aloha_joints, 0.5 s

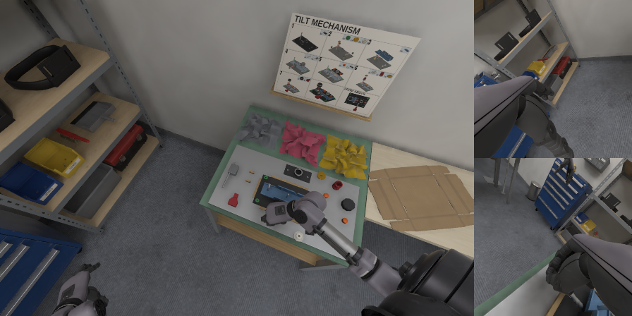R joints -26 19 113 48 -63 -57, 281 -267 810, 0 0 -100, 56 83 0, 0, tips 15 40 122, 20 46 120, 5 64 127, -12 41 57, -28 39 52. L joints -5 14 106 11 -63 4, 456 339 889, 0 0 -100, -100 0 0, 96, tips 15 12 123, 26 -105 124, 5 -106 125, -16 -106 122, -40 -102 103. Torso joints 571. Base. Head -36 60. Camera 214 -39 1668, 41 -29 -87, -58 -81 0
[-0.095, 0.238, 1.843, 0.197, -1.096, 0.071, 1.00, 0.015, 0.012, 0.123, 0.026, -0.105, 0.124, 0.005, -0.106, 0.125, -0.016, -0.106, 0.122, -0.040, -0.102, 0.103, -0.450, 0.340, 1.967, 0.835, -1.099, -0.997, 0.00, 0.015, 0.040, 0.122, 0.020, 0.046, 0.120, 0.005, 0.064, 0.127, -0.012, 0.041, 0.057, -0.028, 0.039, 0.052, 0.571, 0.000, 0.000, 0.000, -0.620, 1.049]

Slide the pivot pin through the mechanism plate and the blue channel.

[-0.094, 0.238, 1.843, 0.197, -1.096, 0.071, 1.00, 0.015, 0.012, 0.123, 0.026, -0.105, 0.124, 0.005, -0.106, 0.125, -0.016, -0.106, 0.122, -0.040, -0.102, 0.103, -0.450, 0.340, 1.967, 0.835, -1.099, -0.998, 0.00, 0.016, 0.052, 0.118, 0.020, 0.048, 0.121, 0.005, 0.045, 0.117, -0.012, 0.042, 0.056, -0.027, 0.040, 0.051, 0.571, 0.000, 0.000, 0.000, -0.618, 1.049]
